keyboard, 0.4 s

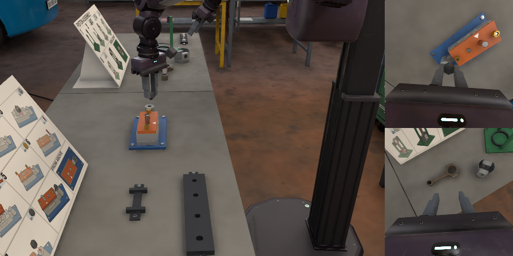R 6 377 1622, -50 84 22, 40 0 92, 45. L -131 457 1127, 0 100 0, -62 0 -78, 22. Base. Camera 576, 0 46 89, 100 0 0

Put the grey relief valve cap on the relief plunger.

L> a8 f24 w19 q4 x22
